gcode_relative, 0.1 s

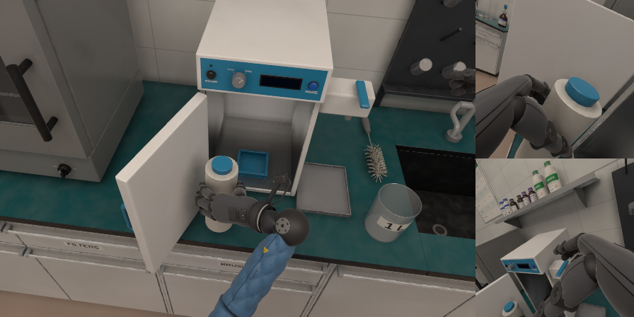R 572 -108 524, 0 88 -47, 97 11 20, 96, tips 17 -13 122, 29 106 123, 6 107 125, -18 107 121. L 595 298 201, 83 29 -47, 33 -94 0, 69, tips 14 -2 125, 27 -87 125, 6 -88 125, -16 -83 121. Camera 94 228 863, 67 5 -74, 12 -99 4

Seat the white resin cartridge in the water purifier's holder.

T2 G91 G1 X14.2 Y-7.9 Z1.9 A0.1 B-0.1 C-4.0 S54.1
